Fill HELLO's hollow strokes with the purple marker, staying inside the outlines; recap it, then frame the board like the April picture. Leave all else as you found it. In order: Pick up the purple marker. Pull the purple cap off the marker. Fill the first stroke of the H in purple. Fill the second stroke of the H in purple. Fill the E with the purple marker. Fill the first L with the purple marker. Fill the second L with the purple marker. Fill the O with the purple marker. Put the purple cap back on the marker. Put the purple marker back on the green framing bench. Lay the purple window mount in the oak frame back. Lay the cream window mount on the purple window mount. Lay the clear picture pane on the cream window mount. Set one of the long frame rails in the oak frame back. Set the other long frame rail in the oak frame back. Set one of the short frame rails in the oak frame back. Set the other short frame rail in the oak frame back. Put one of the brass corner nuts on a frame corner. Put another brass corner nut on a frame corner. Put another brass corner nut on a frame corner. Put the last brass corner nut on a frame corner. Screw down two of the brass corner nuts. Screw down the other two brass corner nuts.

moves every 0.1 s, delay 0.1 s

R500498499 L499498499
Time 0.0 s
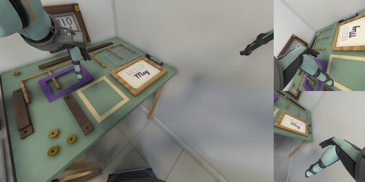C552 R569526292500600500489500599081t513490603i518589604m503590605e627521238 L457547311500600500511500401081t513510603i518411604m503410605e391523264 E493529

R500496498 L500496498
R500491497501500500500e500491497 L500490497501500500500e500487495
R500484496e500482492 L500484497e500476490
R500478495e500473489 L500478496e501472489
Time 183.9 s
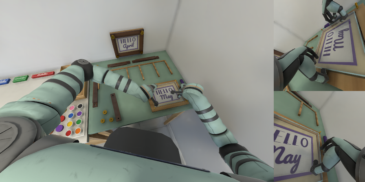C559 R567637327498600502539499592026t513513590i513566592m505537562e593611240 L522637328503599513446513417025t514487590i513435591m506464562e439569318 E510553

R494501496500499502500 L501498497499499501500e504499500
R495503497500499503500 L502498498499499502500
R496502497 Lt504499498
hold
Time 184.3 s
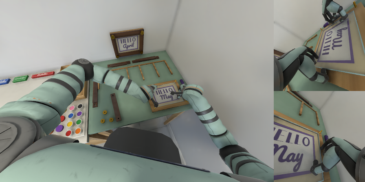C559 R567638326496600502539500592026t513513590i513566592m505537562e593611239 L521638327501599512446511417025t514487590i513435591m506464562e440569318 E510553

Rt501500500i502491497 L502497499500500500500
hold
Rt500500501 L501498500500499500500
R496498499t499500500
R498498499 L500497499
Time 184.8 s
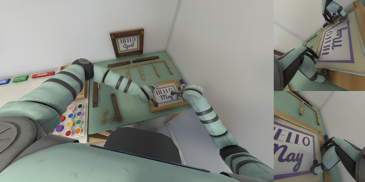C559 R567638326496600501539500592026t513513591i513566591m505537562e593611239 L521638327501599512445510417025t514487590i513435591m506464562e440569318 E510553

R500498499 L499497498
R503498499 L498497498t504500499
R504496499 L496496497
R504493500i501497499 L496493497
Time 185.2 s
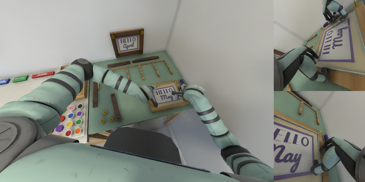C559 R568638326495600501538501592022t513513590i515558589m505537562e594611239 L520637327501599512446511417024t518486589i513435591m506464562e439569318 E510553

R504489500i499504502 L497489498t497501501
R502481500i498507502 L497482499t495501501
R501476500e503496509 L498477499
R500483499i499504501 L499483500
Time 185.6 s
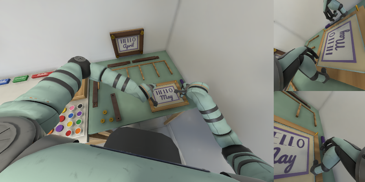C559 R570631327495600502538500592025t513513590i513564591m505537562e595610241 L519630326501599512446511417025t514487590i513435591m506464562e437565319 E510553

L499493500
hold
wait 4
R499499500
hold
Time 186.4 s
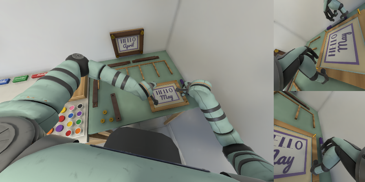C559 R570630327496600501538500592026t513513590i513565591m505537562e595609241 L519629326501599512446511417025t514487590i513435591m506464562e437564319 E510553

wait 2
Lt500501501i500499502m500500501
Lt500504507i500494508m499499510
Lt501511512i502485512m498489528
Lt500519511i503482510m498465539
